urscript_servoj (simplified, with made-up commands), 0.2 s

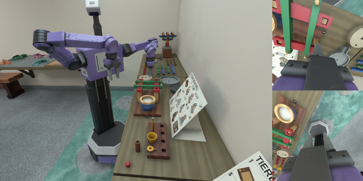R joints 142 40 60 117 -23 -96 100, 395 -99 1081, 0 0 -100, -12 -99 0, 39. L joints 127 79 61 137 -45 -110 -41, 353 283 970, 0 0 -100, -74 68 0, 0. Torso joints 726. Base. Camera 1125 -552 1434, -66 58 -47, 67 74 -4
right: servoj([2.4809, 0.6902, 1.0555, 2.0488, -0.4059, -1.6676, 1.7474])
right: rq_move(151)
left: servoj([2.2122, 1.3751, 1.0564, 2.3895, -0.7899, -1.9230, -0.7092])
left: rq_move(255)
set_torso([0.726])
set_base([0.000, 0.000, 0.0000])

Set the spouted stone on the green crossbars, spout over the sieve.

right: servoj([2.4779, 0.6854, 1.0555, 2.0431, -0.4057, -1.6670, 1.7458])
left: servoj([2.2107, 1.3756, 1.0557, 2.3868, -0.7917, -1.9220, -0.7127])
set_base([0.011, 0.000, 0.0847])
